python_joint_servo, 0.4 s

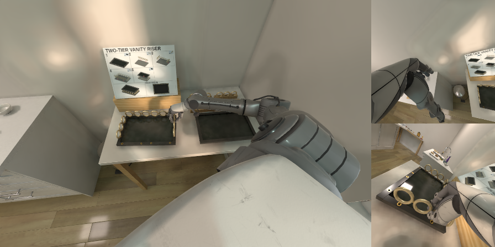R joints 17 58 -36 103 77 -37 -27, 583 -319 952, 10 15 -98, 63 75 18, 1, tips 17 42 134, 25 59 135, 6 59 135, -11 54 131. L joints 126 50 -71 72 93 -98 51, 667 131 1705, 0 0 -100, -100 0 0, 104, tips 9 10 133, 25 -112 135, 6 -113 135, -11 -113 131. Torso joints 931. Base. Head -38 52. Camera 115 -48 1622, 48 -37 -79, -61 -79 0
right.servo_j([0.293, 1.019, -0.630, 1.794, 1.348, -0.645, -0.467])
right.gripper.move(0.001)
right.move_thumb(0.017, 0.042, 0.134)
right.move_index(0.025, 0.059, 0.135)
right.move_middle(0.006, 0.059, 0.135)
right.move_ring(-0.011, 0.054, 0.131)
left.servo_j([2.202, 0.869, -1.239, 1.254, 1.628, -1.707, 0.884])
left.gripper.move(0.104)
left.move_thumb(0.009, 0.010, 0.133)
left.move_index(0.025, -0.112, 0.135)
left.move_middle(0.006, -0.113, 0.135)
left.move_ring(-0.011, -0.113, 0.131)
torso.move(0.931)
base.move(0.000, 0.000, 0.000)
head.move(-0.657, 0.915)

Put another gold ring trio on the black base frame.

right.servo_j([0.294, 1.010, -0.634, 1.781, 1.350, -0.641, -0.478])
right.gripper.move(0.000)
right.move_thumb(0.015, 0.058, 0.128)
right.move_index(0.023, 0.048, 0.131)
right.move_middle(0.007, 0.054, 0.133)
